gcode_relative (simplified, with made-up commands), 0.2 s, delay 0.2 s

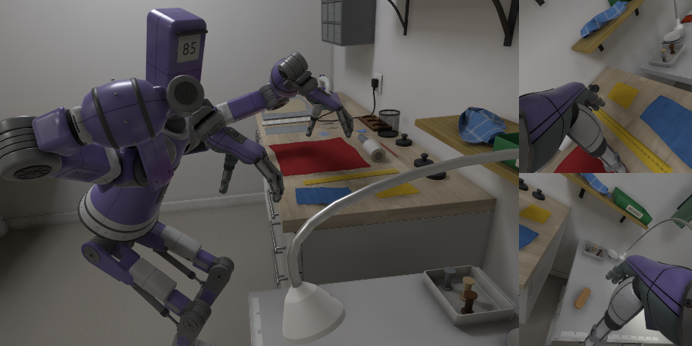R 456 -302 1044, 0 0 -100, 100 0 0, 96, tips 15 -12 123, 21 106 124, 4 106 125, -13 107 122. L 567 129 1025, 0 0 -100, -100 0 0, 96, tips 15 12 123, 21 -106 124, 4 -106 125, -13 -107 122. Base. Camera 677 -918 1368, -28 87 -40, 96 27 -8

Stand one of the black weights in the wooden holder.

M100 (base) 5.8 26.2 -2.8
